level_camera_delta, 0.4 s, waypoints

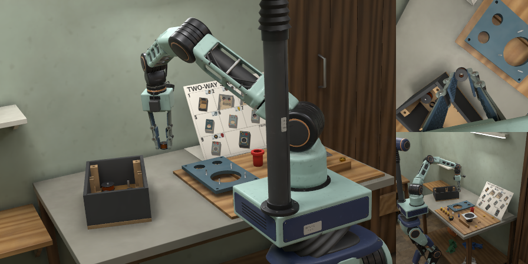R -161 641 1893, 2 100 9, 98 -1 -21, 28. Base. Camera 796, -2 31 95, 100 7 0

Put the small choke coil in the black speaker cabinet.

R373505457500499500489 B500500500
